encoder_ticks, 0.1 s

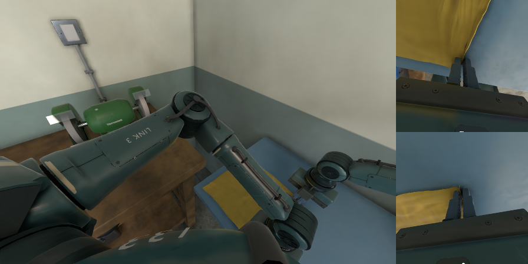R joints 87 47 -115 102 82 -63 90, 442 -227 13, 2 1 -100, -55 -83 -2, 6. L joints 88 -13 -117 99 83 -67 81, 259 -106 13, 2 3 -100, -55 -84 -4, 7. Torso joints 437. Base. Head 20 41. Camera 107 30 532, 71 26 -66, 35 -94 0
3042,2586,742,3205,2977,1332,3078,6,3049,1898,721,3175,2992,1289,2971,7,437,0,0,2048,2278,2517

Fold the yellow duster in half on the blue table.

3041,2584,741,3201,2979,1331,3075,0,3043,1899,716,3172,2989,1296,2968,0,436,0,0,2048,2276,2517
